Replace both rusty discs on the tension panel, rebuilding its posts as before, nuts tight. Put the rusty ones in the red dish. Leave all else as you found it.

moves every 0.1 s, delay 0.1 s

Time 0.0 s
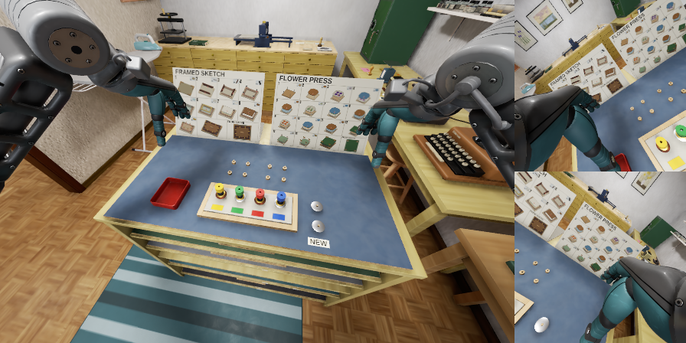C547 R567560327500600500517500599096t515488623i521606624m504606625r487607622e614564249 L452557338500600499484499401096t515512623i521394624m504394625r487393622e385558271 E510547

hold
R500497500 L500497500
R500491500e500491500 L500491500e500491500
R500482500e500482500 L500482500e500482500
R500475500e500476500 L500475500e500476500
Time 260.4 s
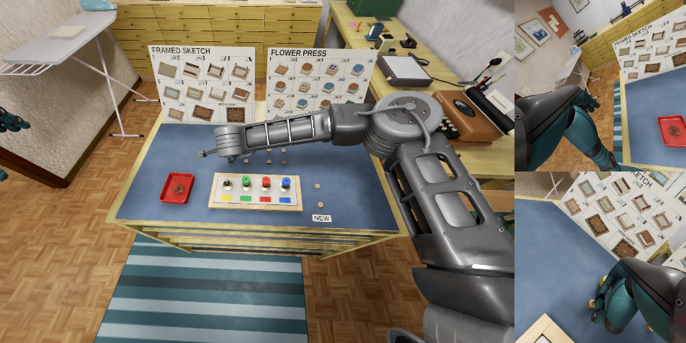C558 R480633346500600500486500599001t518534606i519557608m507543567r490541559e571560308 L401559294501600500540499409096t515512623i521394624m504394625r487393622e382561202 E476558

R500482464m500501498r500501499e503483497
R500485455e501484497
R500489453
R500494458
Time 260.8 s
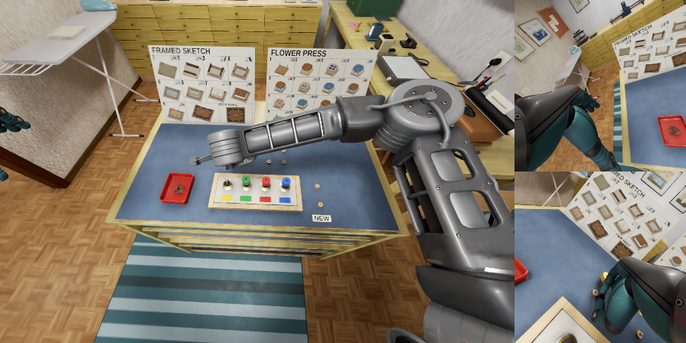C558 R480627333500600500486500599001t518534606i519557608m507544565r490542557e572556307 L401559294501600500540499409096t515512623i521394624m504394625r487393622e382561202 E476558

R501498469
R501503480
R500504489
hold
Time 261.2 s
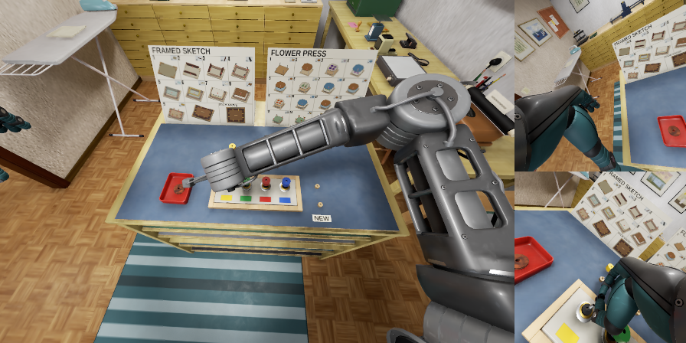C558 R480626320500600500486500599001t518534606i519557608m507544564r490542557e571554306 L401559294501600500540499409096t515512623i521394624m504394625r487393622e382561202 E476558

hold
R500500500
hold
R500501500
R500502500
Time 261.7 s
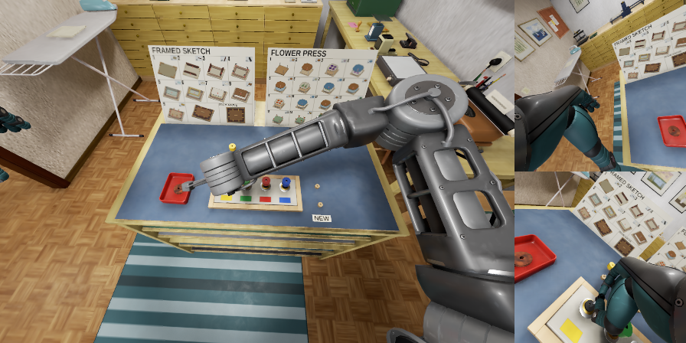C558 R479626318500600500486500599001t518534606i519557608m507544564r490542557e570554307 L401559294501600500540499409096t515512623i521394624m504394625r487393622e382561202 E476558

R500504500
R500505500
R500509500
R500514500
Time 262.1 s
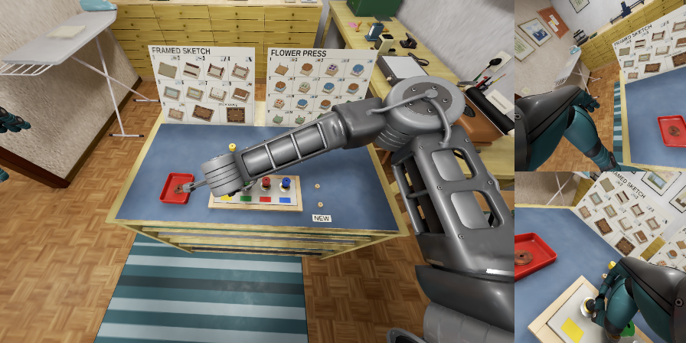C558 R479629318501600500486500599001t518534606i519557608m507544564r490542557e570555307 L401559294501600500540499409096t515512623i521394624m504394625r487393622e382561202 E476558

R500516500
R500512500
R500507500
hold
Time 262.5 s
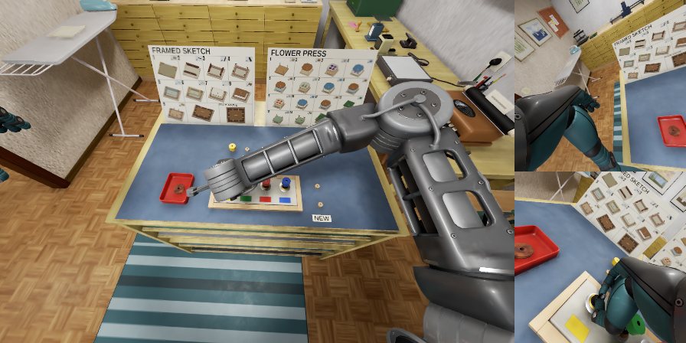C558 R479634318501600500486500599001t518534606i519557608m507544564r490542557e569558307 L401559294501600500540499409096t515512623i521394624m504394625r487393622e382561202 E476558

hold
hold
R500499500t500501500i500497499
Rt500501500i500499500
R500498501t500498500i500502500
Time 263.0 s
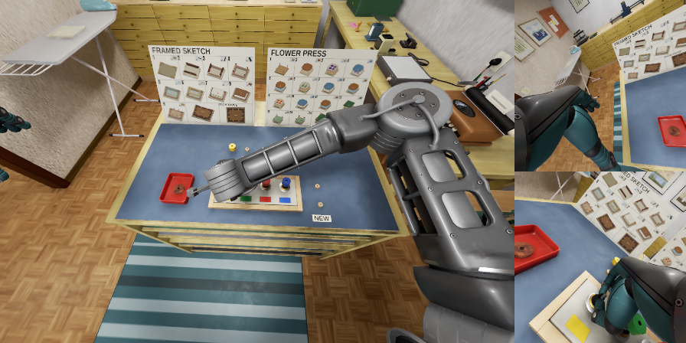C558 R479634318500600500486500599002t518534606i519557608m507544564r490542557e569558307 L401559294501600500540499409096t515512623i521394624m504394625r487393622e382561202 E476558

R500497501t500496500i500504500
R500492500t499491499i499511499m500500502r500499502
R500486500t498481504i497521501m500499505r500499505
R500483500t498482512i497526515m500500506r500499505
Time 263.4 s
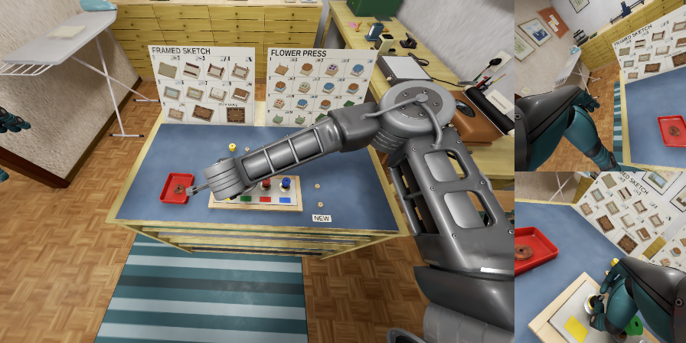C558 R480631318501600500486500599018t517524607i517569608m507544567r490541559e570556307 L401559294501600500540499409096t515512623i521394624m504394625r487393622e382561202 E476558

R500483500t499476517i498533517m499500506r500499505
R500484499t501472512i500524511m499500505r500499504
R500485500t500479505
R500488504t499489500i500504499
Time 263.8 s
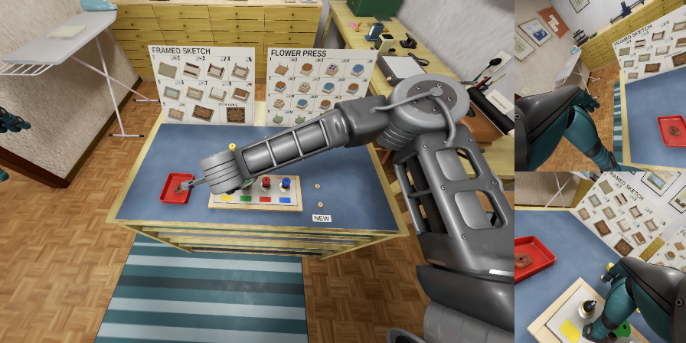C558 R480625318500600500486500599063t516495624i515602625m506544573r490540565e571554306 L401559294501600500540499409096t515512623i521394624m504394625r487393622e382561202 E476558

R500492511t499496499r500500501
R499496523i500505498
R499499534
R500503545500499500500
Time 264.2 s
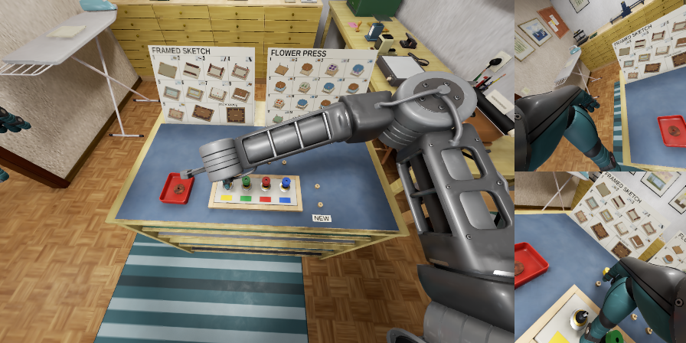C558 R479622325501600500486500599071t515488623i515603624m506544574r490540566e572553306 L401559294501600500540499409096t515512623i521394624m504394625r487393622e382561202 E476558

R500506553i500503499
R500509557
R499511555
R499513549
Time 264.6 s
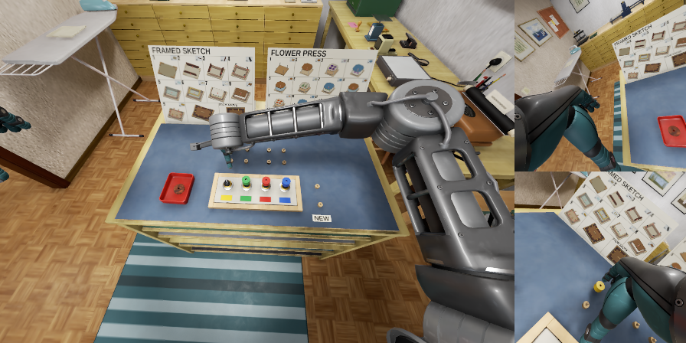C558 R480624347501600499485501599071t515488623i515604624m506544574r490540566e572557307 L401559294500600500540499409096t515512623i521394624m504394625r487393622e382561202 E476558

R499515541
R499517528501499501500
R500517516
R501512507
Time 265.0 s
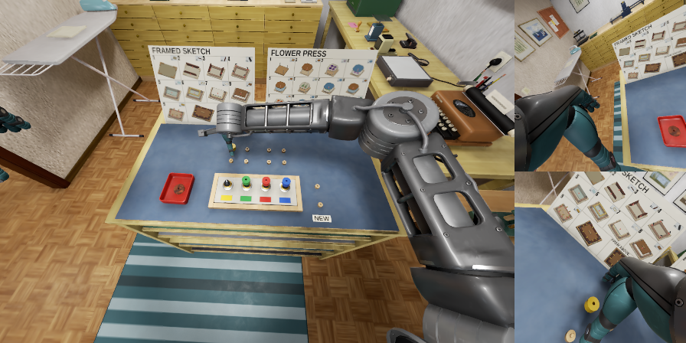C558 R480631361500600500484500599071t515488623i515604624m506544574r490540566e568562308 L401559294500600500540499409096t515512623i521394624m504394625r487393622e382561202 E476558

hold
hold
hold
Rm500500501
Ri502502500m500501512
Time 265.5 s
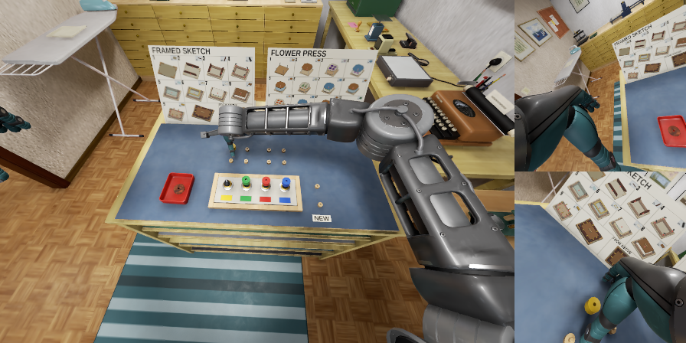C558 R480633363500600500484500599071t515488623i515604624m506544574r490540566e568564308 L401559294501600500540499409096t515512623i521394624m504394625r487393622e382561202 E476558

Ri505502500m499514535
Ri507501500m499537546
Ri506500500m501557536
Rm502548516
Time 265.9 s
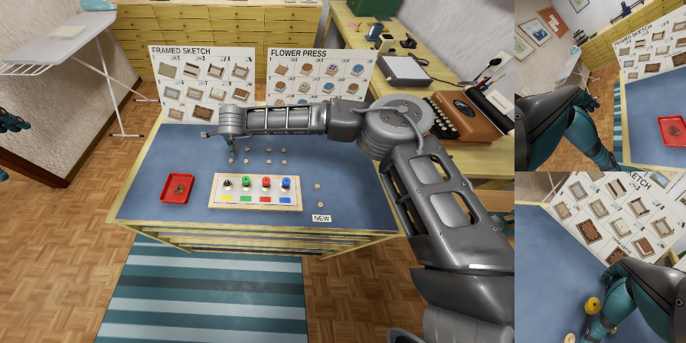C558 R480633363500600500484500599089t515487623i522605624m505578623r490540566e568564308 L401559294501600500540499409096t515512623i521394624m504394625r487393622e382561202 E476558

Rm501527502
Rm500510499
hold
R500501500t500512501i500484501m500487500
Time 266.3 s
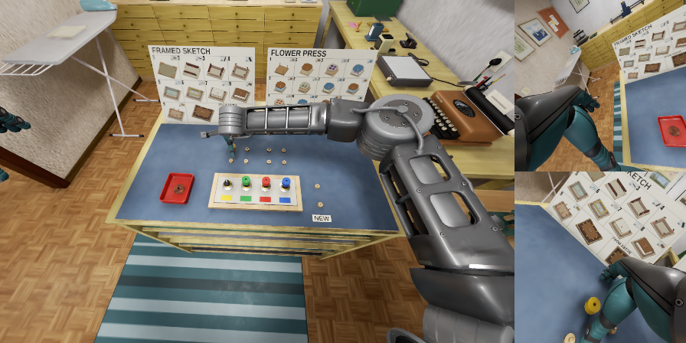C558 R480633363500600500484500599096t515488623i524605624m506606625r490540566e568564308 L401559294501600500540499409096t515512623i521394624m504394625r487393622e382561202 E476558

R500503499m500487500
R500505499t500514500i500486500m500488500
R500507500t499513500i500488500m500488500
R500507500t499514500i500487500m500488500
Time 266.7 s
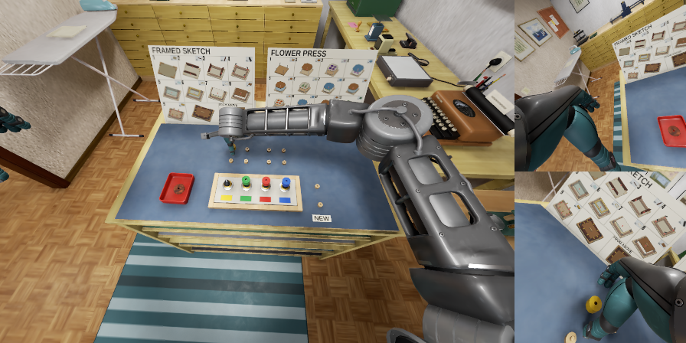C558 R480634362500600500484500599069t515504624i524586625m506590625r490540566e568565308 L401559294501600500540499409096t515512623i521394624m504394625r487393622e382561202 E476558

R499507500t500514500i500487500m500488500
R499506500t500512500i500495500m500488500
R500506500t500508500i500496500m500495500
R500504500t500502500i500497500m500495500
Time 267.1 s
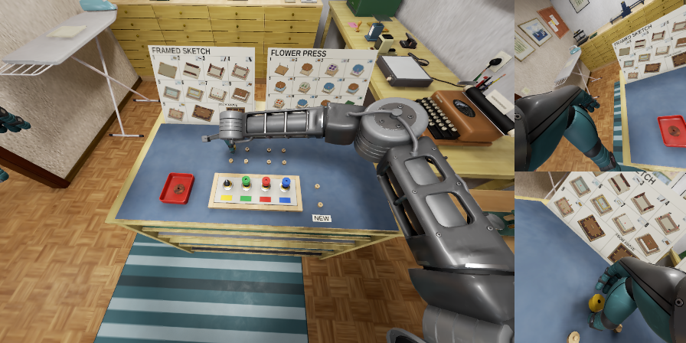C558 R480637362500600500484500599042t515518624i524575625m506576625r490540566e567566308 L401559294501600500540499409096t515512623i521394624m504394625r487393622e382561202 E476558

R500502500t500502500
Rt501507499i500496500m500495499r500500499
Rt500501500i500499500m500499500r499500500
Rt501509498i500495499m500495499r500500499
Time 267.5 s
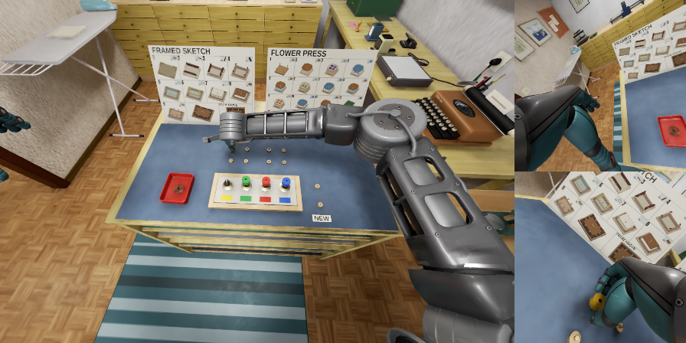C558 R480638362500600500484500599032t515524624i524571625m506571625r490540566e567566308 L401559294501600500540499409096t515512623i521394624m504394625r487393622e382561202 E476558

Rt500502500i500496500m500496500r500500501
Rt500502501
Rt499500501i500497501m500497501
Rt500502501i500496501m500496501
